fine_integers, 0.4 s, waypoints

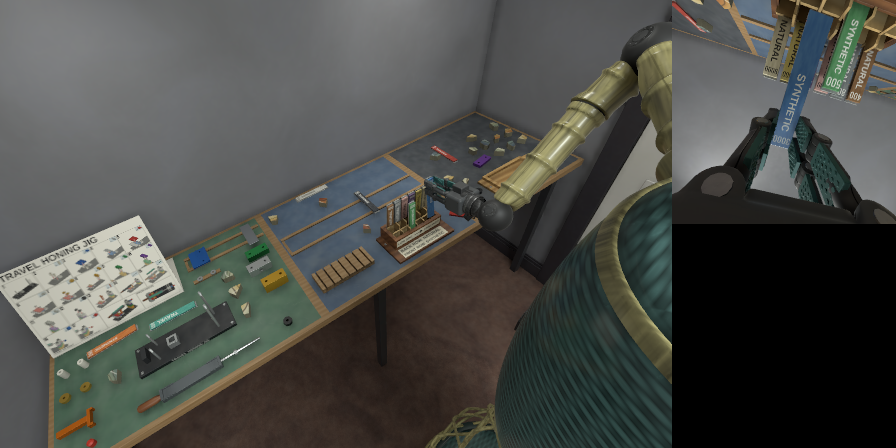R 659 -342 241, 98 -11 -18, 11 99 0, 24. Base. Camera 135 365 954, 60 -37 -71, -61 -78 -11
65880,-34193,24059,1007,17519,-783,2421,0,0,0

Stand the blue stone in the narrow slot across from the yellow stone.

65521,-35372,21083,811,14981,-860,1600,-12,0,-11
